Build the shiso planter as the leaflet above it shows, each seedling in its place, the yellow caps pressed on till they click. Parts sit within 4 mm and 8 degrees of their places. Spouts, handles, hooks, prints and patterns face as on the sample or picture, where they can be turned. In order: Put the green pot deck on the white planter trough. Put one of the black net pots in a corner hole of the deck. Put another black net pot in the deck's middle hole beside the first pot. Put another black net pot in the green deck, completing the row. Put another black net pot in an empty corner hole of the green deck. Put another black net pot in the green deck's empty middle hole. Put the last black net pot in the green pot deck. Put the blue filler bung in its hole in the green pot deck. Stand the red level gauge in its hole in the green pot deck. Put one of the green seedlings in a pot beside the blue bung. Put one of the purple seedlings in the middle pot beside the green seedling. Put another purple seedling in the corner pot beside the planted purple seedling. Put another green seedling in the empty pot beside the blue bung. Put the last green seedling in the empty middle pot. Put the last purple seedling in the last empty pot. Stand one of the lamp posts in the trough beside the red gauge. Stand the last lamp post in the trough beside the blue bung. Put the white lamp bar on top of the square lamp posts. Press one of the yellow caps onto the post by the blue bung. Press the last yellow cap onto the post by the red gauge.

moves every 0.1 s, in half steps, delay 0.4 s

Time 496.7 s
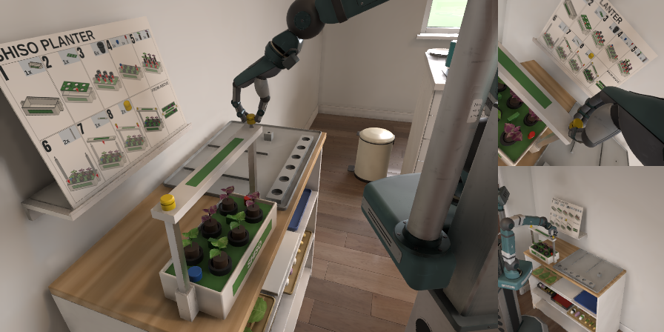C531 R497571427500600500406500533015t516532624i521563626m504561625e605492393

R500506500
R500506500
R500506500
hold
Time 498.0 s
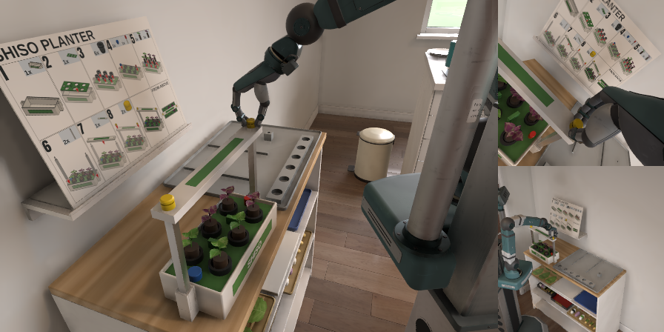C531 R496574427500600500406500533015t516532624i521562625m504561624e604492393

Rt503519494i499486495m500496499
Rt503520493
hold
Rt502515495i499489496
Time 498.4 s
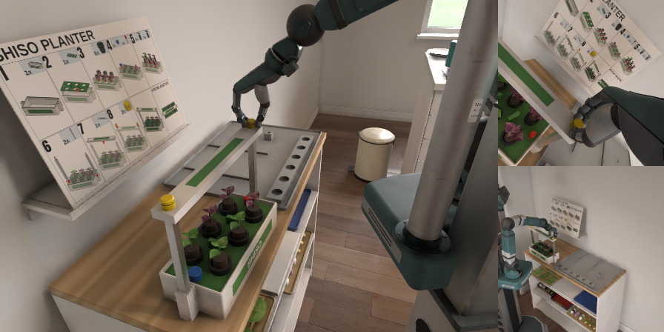C531 R497575427500600500406500533013t515533624i521562625m504560624e604492393

R502504501t501505499i500496499m500499500
R502500501t500499500i500501500m500501500
Rt500497500i500503500m500503500
Rt500495500i500505500m500505500
Rt500493500i500507500m500509500
R500500500t500492500i500507500m500507500
Rt500496500i499506500
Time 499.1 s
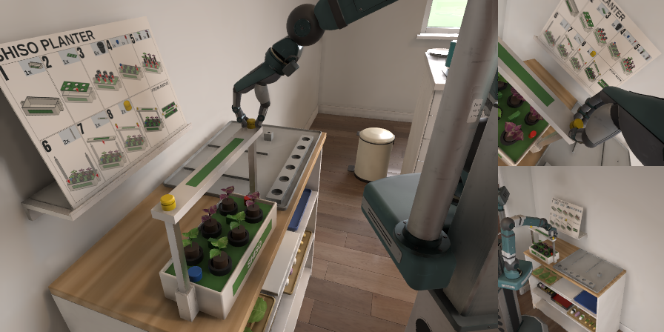C531 R497574427500600500406500533016t515531624i522563625m504560625e604492393

Rt500499500
R500498500t500501500i500499500
R500488500
R500476500t500492500i500506500m500509500
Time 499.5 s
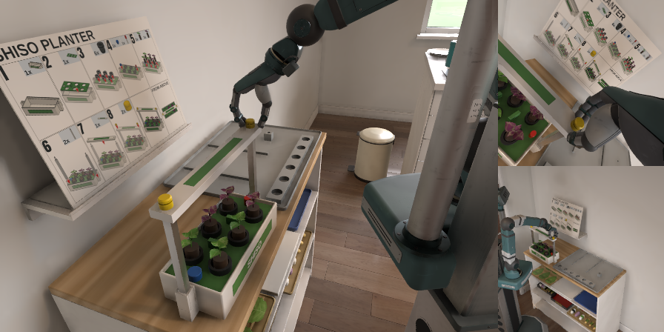C531 R497575427500600500406500533031t515524624i521570625m504569625e604492393

R503456499t500484500i500515500m500516500
R507442498
R517438495i500508500m500508500
R524444492
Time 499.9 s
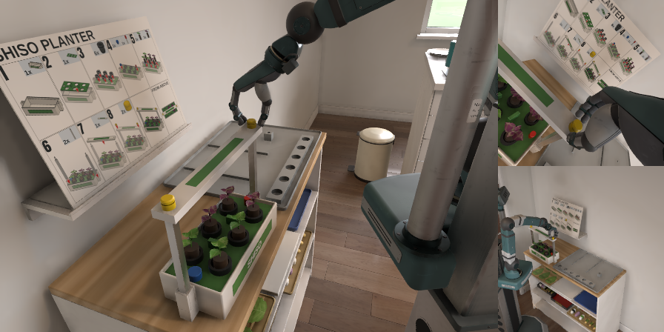C531 R497573427500600500406500533031t515524624i521571625m504570625e604492393

R527456490
R524470492
R517482495
R510490497
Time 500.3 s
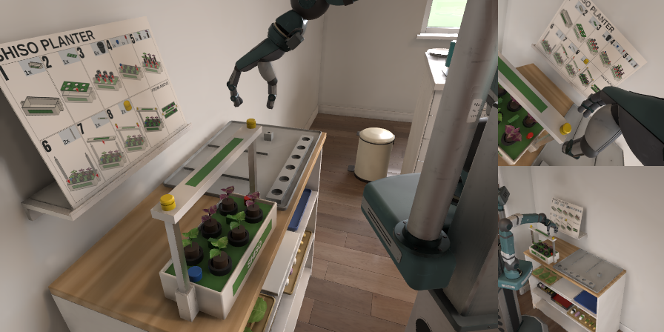C531 R499561426500600500406500533061t515509624i521585625m504585625e609492391

hold
R500498500
hold
R500500500
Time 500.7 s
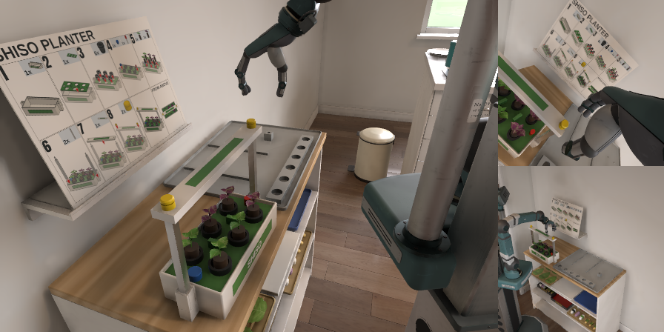C531 R504555424500600500406500533062t515508624i521585625m504585625e615492389

hold
hold
hold
hold
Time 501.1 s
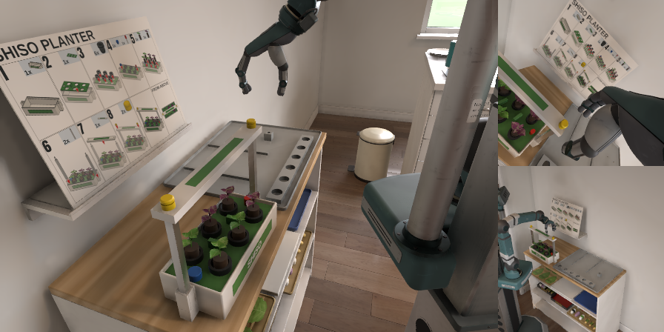C531 R504555424500600500406500533062t515508624i521585625m504585625e615492389

hold
hold
hold
hold
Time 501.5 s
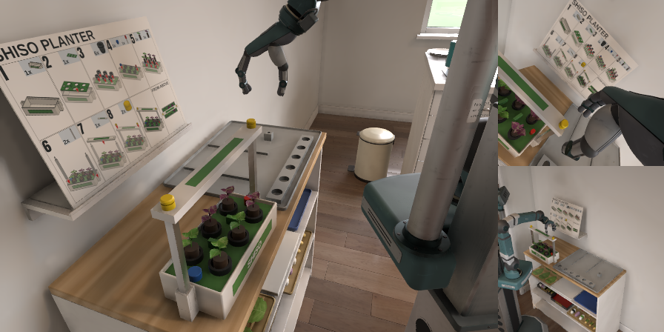C531 R504555424500600500406500533062t515508624i521585625m504585625e615492389

hold
hold
hold
hold
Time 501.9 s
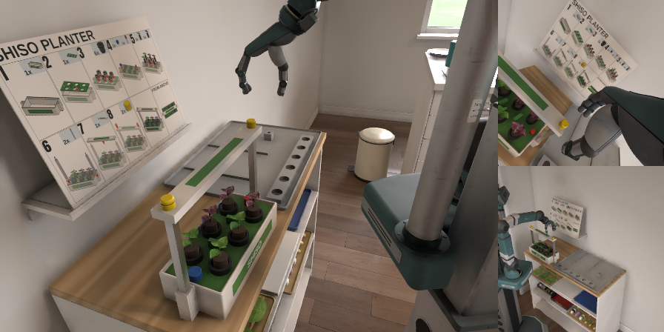C531 R504555424500600500406500533062t515508624i521585625m504585625e615492389

done
